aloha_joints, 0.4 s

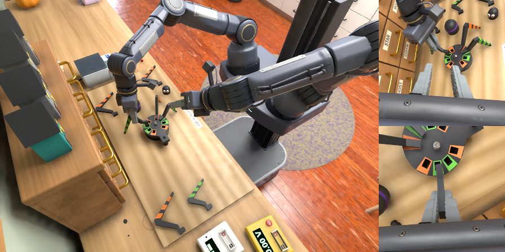R joints 7 62 43 54 -48 73 51, 657 -74 95, 10 22 -97, 36 90 24, 9. L joints 5 19 18 98 22 37 67, 540 68 246, 38 -67 -64, -85 1 -53, 30. Torso joints 513. Base. Camera 769 497 821, -31 -49 -82, -85 53 0
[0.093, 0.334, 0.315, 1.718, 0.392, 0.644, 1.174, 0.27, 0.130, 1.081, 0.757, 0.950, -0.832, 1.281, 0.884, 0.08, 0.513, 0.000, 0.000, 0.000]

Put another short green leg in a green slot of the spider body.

[0.152, 0.371, 0.399, 1.626, 0.306, 0.834, 0.794, 0.27, 0.131, 1.080, 0.757, 0.951, -0.831, 1.280, 0.885, 0.00, 0.513, 0.000, 0.000, 0.000]
